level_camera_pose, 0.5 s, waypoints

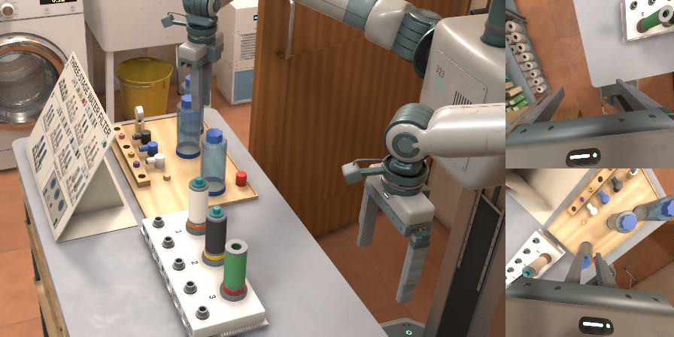R -73 875 1537, 1 100 -2, 47 1 88, 27. L 265 803 902, 0 100 0, -34 0 94, 128. Base. Camera 1110, 3 57 82, 100 -6 0
R482719634501600498547501588027 L566701476500600500466500594128 B500500500

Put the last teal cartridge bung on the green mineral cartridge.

R473719688502600497580500559027
